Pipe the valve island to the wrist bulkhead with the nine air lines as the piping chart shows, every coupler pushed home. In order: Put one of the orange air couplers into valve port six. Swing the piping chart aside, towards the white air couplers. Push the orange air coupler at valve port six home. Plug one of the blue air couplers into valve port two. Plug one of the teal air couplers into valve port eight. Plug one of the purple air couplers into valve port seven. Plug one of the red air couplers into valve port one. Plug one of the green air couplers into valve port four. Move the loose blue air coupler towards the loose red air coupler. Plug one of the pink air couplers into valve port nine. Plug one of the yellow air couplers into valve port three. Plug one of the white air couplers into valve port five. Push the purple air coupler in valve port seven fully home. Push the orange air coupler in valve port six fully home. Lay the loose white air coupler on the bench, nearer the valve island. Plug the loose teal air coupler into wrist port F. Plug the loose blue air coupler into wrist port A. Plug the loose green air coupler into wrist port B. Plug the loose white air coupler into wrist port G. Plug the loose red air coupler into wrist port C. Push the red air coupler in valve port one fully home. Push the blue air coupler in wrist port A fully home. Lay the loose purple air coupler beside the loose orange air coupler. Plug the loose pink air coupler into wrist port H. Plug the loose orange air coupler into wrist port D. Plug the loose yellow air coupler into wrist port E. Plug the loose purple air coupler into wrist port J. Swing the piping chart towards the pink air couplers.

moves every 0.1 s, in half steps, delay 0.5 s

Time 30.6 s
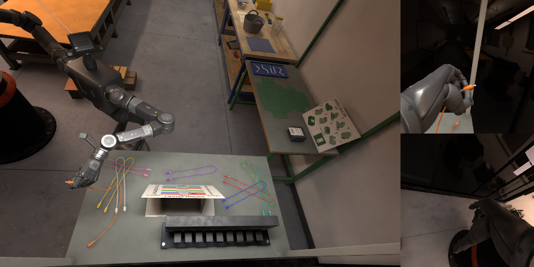C554 R243684462500600500448500415072t515488623i515606624m506543574r490540567l478539560e258676550 L399702315434550444467548581002t518466606i518443608m506455563r490457556l478458551e484706406

L483402564481496521500t501491496i501511494
L484402566481496521500t501492496i502510494
L483404564480496523500t501491496
L482402565478496521500t501489495i502512493
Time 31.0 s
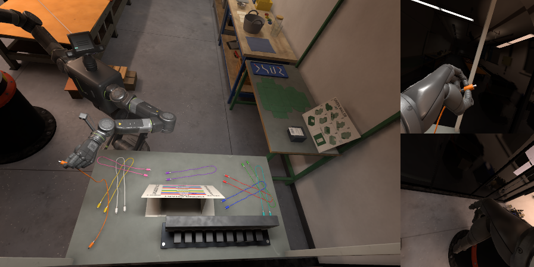C554 R243684462500600500448500415072t515488623i515606624m506543574r490540567l478539560e258676550 L396681327431531434455553572002t518466606i520443608m506455563r490457556l478458551e485706407

L482402565478498521500t502488493i503513491e440498432
Re500500500 L484402566478498521500t502486492i500515490e432484429
L484402566480498523500t503488493i498512492e419474428
L484400566480498523500t502492496i500509495e410464429
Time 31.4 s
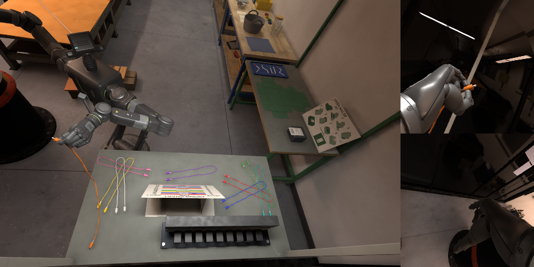C554 R243684462500600500448500415072t515488623i515606624m506543574r490540567l478539560e258676550 L393661340430511429445555563002t517466606i518443608m506455563r490457556l478458551e482707402

L483400564480498523500t502493497i501508496e409454438
L483402564477498523500t501491495i502510494e411444454
L483406564478498521500t501492496i502509495e416440464
L486422553483500518500t501493497i502508496
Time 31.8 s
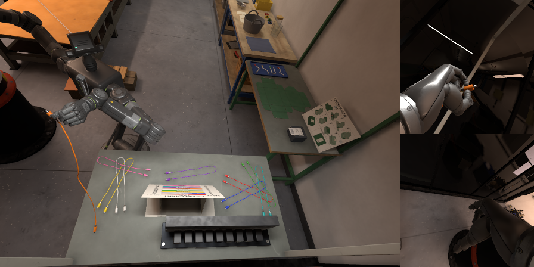C554 R243684462500600500448500415072t515488623i515606624m506543574r490540567l478539560e258676550 L390641353432490428436554554002t517466606i520444608m506454563r490457556l478458551e471707388

L490440539488500514500
L496468519492500509500t501493496i501509495
Li501508495
L502498497i501508495
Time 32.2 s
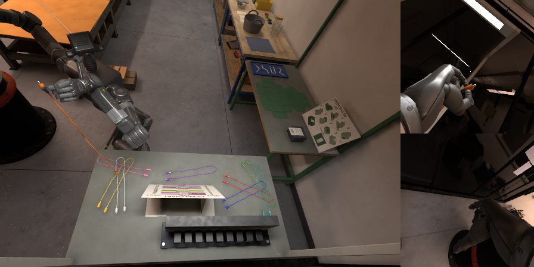C554 R243684462500600500448500415072t515488623i515606624m506543574r490540567l478539560e258676550 L388621366435470430427551545002t518466606i518444608m506454563r490457556l478458551e453698376

Lt500493497
hold
hold
hold
